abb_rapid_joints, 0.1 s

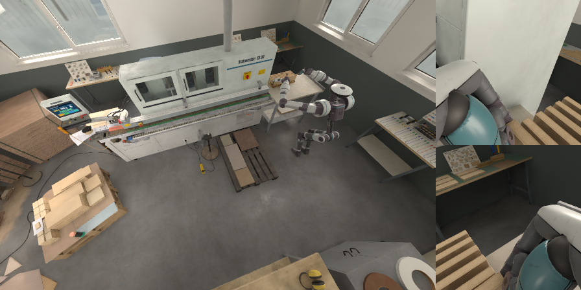R joints 116 30 -73 79 40 -70 113, 1031 -98 1052, 47 46 -75, 68 -73 -2, 0, tips 30 54 100, 26 60 154, 8 55 93. L joints 103 44 -57 87 20 -79 116, 1005 358 1039, 68 -17 -71, -35 -93 -11, 0, tips 30 -55 100, 24 -72 157, 9 -55 93. Torso joints 353. Base. Camera -1006 1931 2645, 53 -12 -84, -27 -96 -4
T_ROB_R: MoveAbsJ [116.3,30.0,-73.2,79.2,39.9,-70.3,112.6], vmax, fine, tool0;
T_ROB_R: g_MoveTo 0.0;
T_ROB_R: Set_thumb [29.9,54.2,99.9];
T_ROB_R: Set_index [25.7,60.4,153.9];
T_ROB_R: Set_middle [8.4,54.7,93.3];
T_ROB_L: MoveAbsJ [102.6,43.7,-57.2,86.8,20.4,-79.1,116.0], vmax, fine, tool0;
T_ROB_L: g_MoveTo 0.0;
T_ROB_L: Set_thumb [30.1,-55.0,99.7];
T_ROB_L: Set_index [23.8,-71.9,156.8];
T_ROB_L: Set_middle [8.9,-54.6,93.4];
Set_torso [353.5];
Set_base [0.0,0.0,0.0];

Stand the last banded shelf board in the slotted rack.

T_ROB_R: MoveAbsJ [115.7,28.6,-73.3,79.2,39.4,-69.4,113.0], vmax, fine, tool0;
T_ROB_R: Set_thumb [30.0,54.5,99.8];
T_ROB_R: Set_index [31.8,27.4,135.6];
T_ROB_R: Set_middle [8.8,55.1,94.0];
T_ROB_L: MoveAbsJ [101.6,43.3,-57.1,87.4,20.4,-77.3,116.0], vmax, fine, tool0;
T_ROB_L: Set_thumb [30.1,-54.5,99.8];
T_ROB_L: Set_index [32.7,-26.8,135.4];
